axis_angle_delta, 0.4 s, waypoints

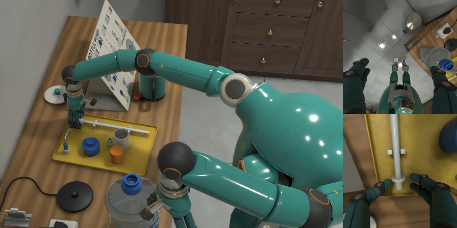R 344 -735 28, -1 2 -100, 76 65 1, 39, tips 0 -27 144, 12 29 146, -12 29 146. L 506 32 442, 0 0 -100, 0 -100 0, 126, tips 0 75 145, 12 -74 147, -12 -74 147. Base. Camera 872 440 1364, -45 -53 -72, -79 62 4

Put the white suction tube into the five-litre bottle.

right position: 0.0 0.0 0.0; rotation: -0.25 0.65 0.72 0.7; gripper: 3.8; thumb: 0.0 0.2 0.1; index: 0.0 -0.3 0.0; middle: 0.0 -0.3 0.0
left position: 0.0 0.0 0.0
base: 0.0 0.0 0.0
